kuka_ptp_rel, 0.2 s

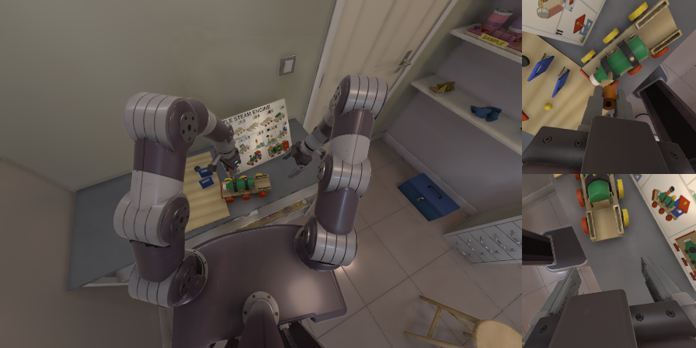R joints 22 50 -9 117 -137 -42 32, 426 -224 169, 2 49 -87, 100 -3 1, 94. L joints -23 35 5 105 -1 35 -27, 433 35 202, 0 1 -100, -77 -63 -1, 21. Torso joints 796. Base. Camera 9 -15 837, 51 -10 -85, -19 -98 0

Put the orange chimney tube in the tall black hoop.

R: PTP_REL {A1 0.00, A2 -0.06, A3 0.02, A4 0.09, A5 0.05, A6 0.05, A7 -0.06}
L: PTP_REL {A1 -0.34, A2 1.49, A3 1.05, A4 -0.19, A5 0.39, A6 -2.35, A7 -2.29}
L: GRIP(0.9)
